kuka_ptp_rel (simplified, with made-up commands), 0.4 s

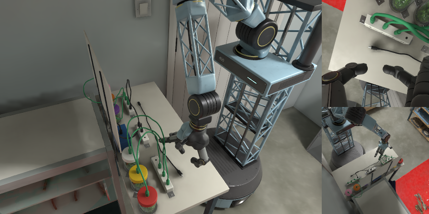R joints 5 48 41 123 107 -34 -14, 556 249 929, 11 -2 -99, 27 -96 5, 36, tips 0 -31 158, 30 123 158, 0 29 160, -30 119 162. Torso joints 626. Camera 910 665 1678, -36 -65 -67, -88 47 1

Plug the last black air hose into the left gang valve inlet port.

PTP_REL {A1 -1.00, A2 3.09, A3 -0.85, A4 -6.57, A5 10.04, A6 -3.79, A7 11.72}
GRIP(36.2)
